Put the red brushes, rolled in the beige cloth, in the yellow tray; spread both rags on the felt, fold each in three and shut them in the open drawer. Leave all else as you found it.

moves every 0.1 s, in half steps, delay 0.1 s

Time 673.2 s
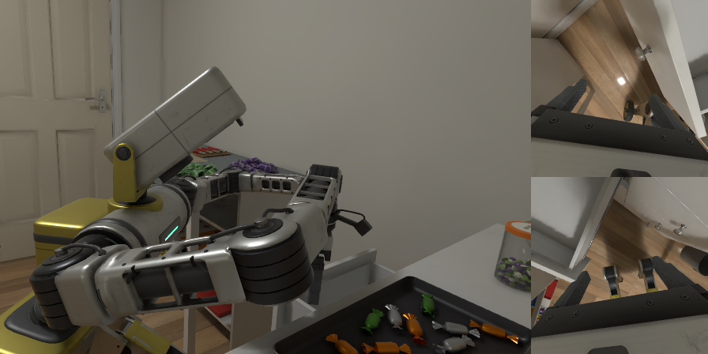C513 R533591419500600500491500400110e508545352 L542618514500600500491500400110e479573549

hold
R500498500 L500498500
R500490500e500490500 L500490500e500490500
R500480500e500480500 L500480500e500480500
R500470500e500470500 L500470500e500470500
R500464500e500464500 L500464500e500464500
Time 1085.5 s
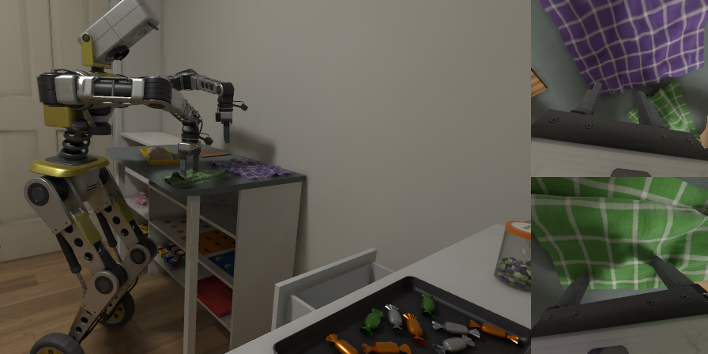C513 R434582602500600499482499402109e421504535 L465553648507600506517504402060e412491698

hold
hold
hold
R496488501502502500500 L500502492500492502496
R496472501 L502502482498484502492
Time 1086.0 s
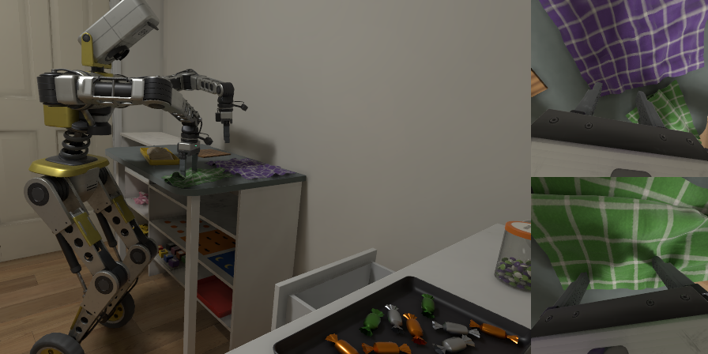C513 R433582602500600499483499402109e421504535 L465553648507600506517504402060e412491698

R500464498 L503502478498480502500
R501462496502500500495 L501504478498478502497
R498464483502498500500 L500506471498476502500
R493466466500496500492 L498506465498472502496
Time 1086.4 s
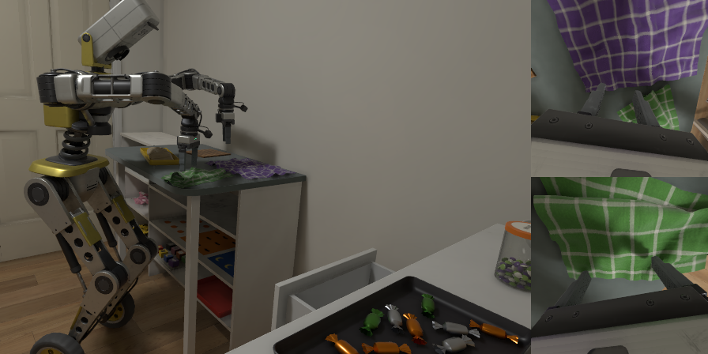C513 R433575602500600501482501402104e421501533 L465554643505600505532503405049e415490695

R493468456e494470454 L498506463498470502500
R493468456500496500495 L498506463496468501497
R493468457500496500500 L498508463496468501500
R491468457500496500495 L496508462498468502497
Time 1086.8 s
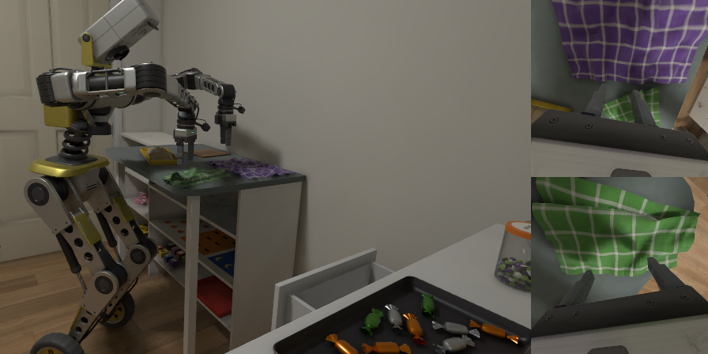C513 R432568592500600501485501401094e420495524 L465555636503600503553501415042e419489690

R491468455500496500500 L496508462498470502500e518490473
R493466456500496500495 L498506463498470502496
R493466457 L498506463498468502500
R491468457500496502495 L498508463496468501497
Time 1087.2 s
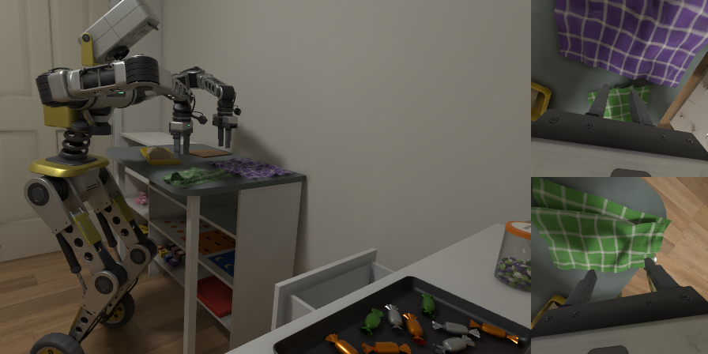C513 R430561584500600501488501401084e417491514 L464556628501600503569501427035e423488685

R491468457 L498508463496470501500
R493470459498496500500 L498506465498472502500
R495482474 L497504477498482502500
hold
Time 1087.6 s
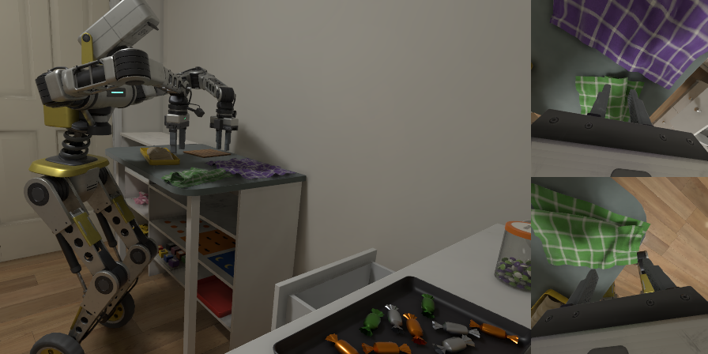C513 R428554574500600501491501400079e414488505 L464558620500600501584501446032e426488680

R500500500
hold
hold
hold
L497526495500494500500
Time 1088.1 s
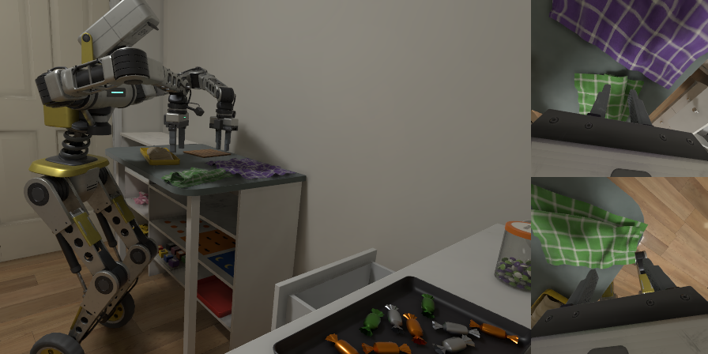C513 R428554574500600501491501400079e413487504 L464558620499600500585500447032e427488680

L492550490502488498500
L488564489502484498500e514516485
L488562489500484500500
L488562489498484500500
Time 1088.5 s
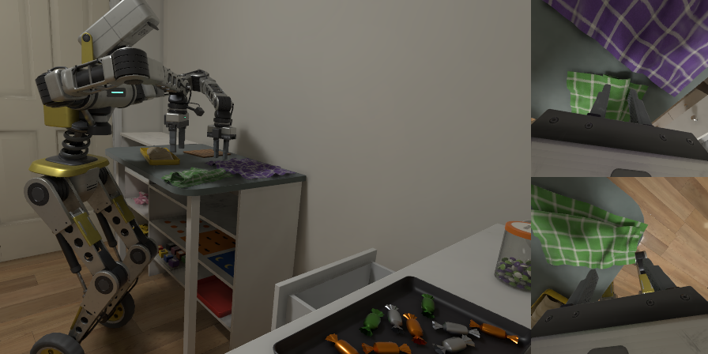C513 R428554574500600500491500400079e413487504 L462568618500600501589500455032e428491678

L490560490500486500500
L493550492500492500500
L497536497
L500520500
